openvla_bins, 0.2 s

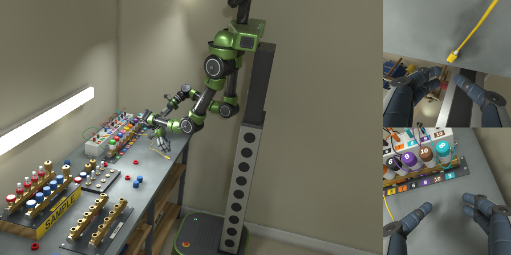R -201 -86 2491, -64 63 44, 37 -26 89, 50, tips 0 -34 146, 12 33 147, -12 33 147. L -148 135 2222, 41 91 -8, 40 -10 91, 21, tips 0 20 145, 12 -19 147, -12 -18 146. Base. Camera 1119, 10 -90 -41

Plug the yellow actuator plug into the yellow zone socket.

128 128 128 128 128 128 101 128 128 128 128 128 128 128 128 128 126 137 132 128 129 128 43 128 128 128 128 128 128 128 128 128 128 128 128
